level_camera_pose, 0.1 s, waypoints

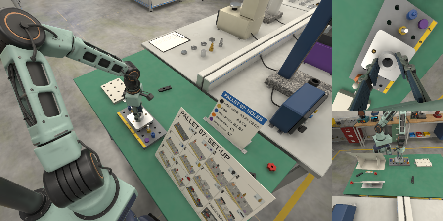R -155 707 558, 0 100 0, -13 0 -99, 43. Base. Camera 1655, -1 77 64, 100 2 0
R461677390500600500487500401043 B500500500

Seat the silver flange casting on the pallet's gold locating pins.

R461678390500600500488500401034
